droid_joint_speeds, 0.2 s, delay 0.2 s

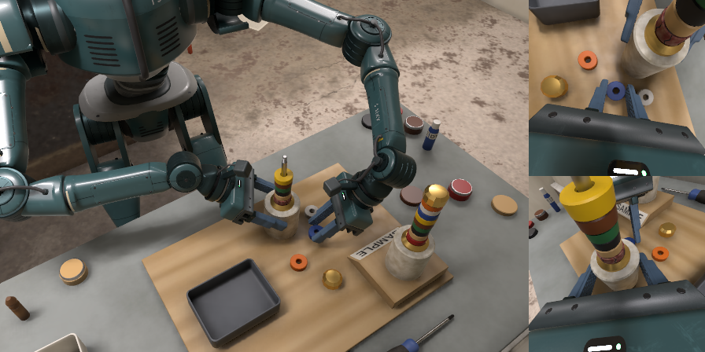R joints 59 15 -84 97 -141 36 -155, 448 167 70, 34 78 -53, 92 -40 1, 71. L joints 76 47 -90 71 -61 76 -92, 506 227 41, -18 -54 -82, -95 31 1, 32. Torso joints 363. Base. Camera 932 -81 784, -60 27 -75, 40 92 0

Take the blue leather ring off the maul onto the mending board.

[0.00, 0.00, 0.00, 0.00, 0.00, 0.00, 0.00, 0.44, -0.01, -0.01, 0.00, -0.01, 0.00, 0.00, -0.01, 0.58, 0.000, 0.000, 0.000, 0.00]
